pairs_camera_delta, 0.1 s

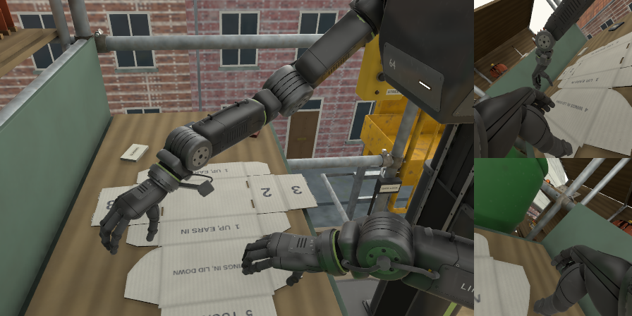R -194 154 618, -26 91 33, -67 7 -74, 63, tips 13 1 104, 18 77 105, 3 77 106, -11 78 102, -23 78 90. L 58 189 570, -33 72 61, 88 47 -7, 63, tips 13 -1 105, 18 -77 105, 3 -77 105, -10 -78 102, -24 -79 90. Base. Camera 559, 1 -83 -56

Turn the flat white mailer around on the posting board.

R: position x=-9 y=-1 z=+0 rotation rx=+0.0 ry=+0.4 rz=+0.7 grip=-1 thumb thumb_x=+0 thumb_y=+0 thumb_z=+0 index index_x=+0 index_y=+0 index_z=+0 middle middle_x=+0 middle_y=+0 middle_z=+0 ring ring_x=+0 ring_y=+0 ring_z=+0 little little_x=+0 little_y=+1 little_z=+0 | L: position x=+1 y=+0 z=+1 rotation rx=+0.0 ry=+0.1 rz=+0.0 grip=-1 thumb thumb_x=+1 thumb_y=+0 thumb_z=+0 middle middle_x=+0 middle_y=-1 middle_z=+0 ring ring_x=+0 ring_y=+0 ring_z=+0 | base forward=+0 left=+0 turn_left=+0.0
